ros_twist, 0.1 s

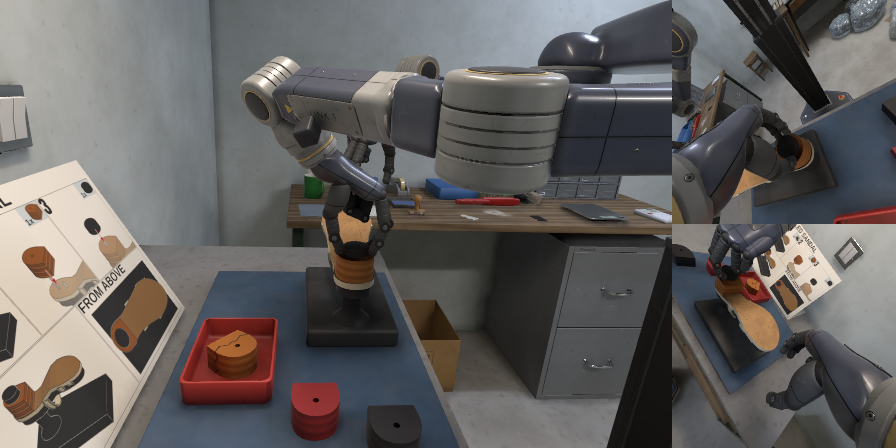R 405 -287 1079, 0 0 -100, 88 48 0, 66, tips 15 6 124, 24 87 125, 6 87 125, -10 40 66, -21 39 60. L 462 -28 1036, 0 -1 -100, 99 13 0, 30, tips 15 -25 124, 24 -70 125, 6 -70 126, -10 -43 56, -22 -42 51. Base. Camera 538 547 1252, -8 -95 -31, -100 7 4

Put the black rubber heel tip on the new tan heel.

right_twist: {linear: {x: 0.000, y: 0.000, z: 0.000}, angular: {x: 0.00, y: 0.00, z: 0.00}}
right_gripper: {position: 0.066}
right_thumb: {thumb_x: 0.000, thumb_y: 0.000, thumb_z: 0.000}
right_index: {index_x: 0.000, index_y: 0.000, index_z: 0.000}
right_middle: {middle_x: 0.000, middle_y: 0.000, middle_z: 0.000}
right_ring: {ring_x: 0.000, ring_y: 0.000, ring_z: 0.000}
right_little: {little_x: 0.000, little_y: 0.000, little_z: 0.000}
left_twist: {linear: {x: 0.000, y: 0.005, z: -0.004}, angular: {x: 0.04, y: 0.01, z: 0.04}}
left_gripper: {position: 0.016}
left_thumb: {thumb_x: 0.002, thumb_y: 0.051, thumb_z: 0.014}
left_index: {index_x: 0.006, index_y: -0.048, index_z: 0.010}
left_middle: {middle_x: 0.006, middle_y: -0.040, middle_z: 0.014}
left_ring: {ring_x: 0.000, ring_y: 0.000, ring_z: 0.000}
left_little: {little_x: 0.000, little_y: 0.000, little_z: 0.000}
cmd_vel: {linear: {x: 0.000, y: 0.000}, angular: {z: 0.00}}
